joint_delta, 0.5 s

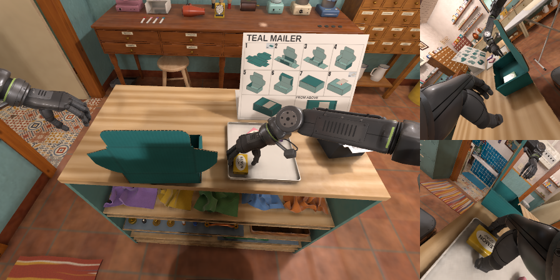R joints 79 46 -101 95 117 -44 -55, 478 -103 851, -5 7 -100, 5 100 6, 59, tips 13 5 105, 20 79 105, 6 74 105, -8 34 56, -18 33 50. L joints 86 73 -88 81 132 -72 -74, 503 364 992, 4 -13 -99, -27 95 -14, 41, tips 13 -13 104, 18 -67 105, 4 -67 105, -11 -67 102, -23 -68 91. Torso joints 710. Base. Head 0 50. Camera 130 2 1375, 64 0 -77, 0 -100 0

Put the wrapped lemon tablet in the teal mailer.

R497496498492500494499495t500500500i499491501m500500500r500499499l500500500 L500499500499500500501501t500500501i500500499m500500500r500500500l500500501 B500500500
